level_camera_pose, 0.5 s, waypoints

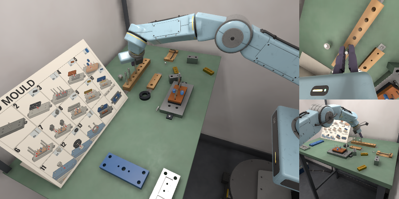R -97 484 725, -17 88 44, 93 0 35, 9. Camera 570, -5 71 70, 100 6 0
R476621431483588544593500535009

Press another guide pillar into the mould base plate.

R476616431483588544593500536000
